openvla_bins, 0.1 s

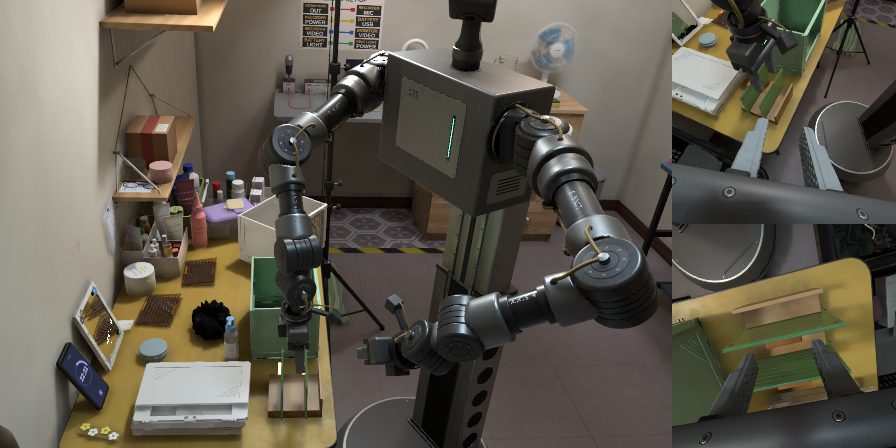R -83 311 1397, 2 87 50, 6 49 -87, 56. L 71 254 1185, -41 23 88, 91 6 41, 33. Base. Camera 1091, 5 -87 -49

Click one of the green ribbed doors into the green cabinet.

128 132 130 128 128 128 130 128 128 128 128 128 128 77 128 128 128
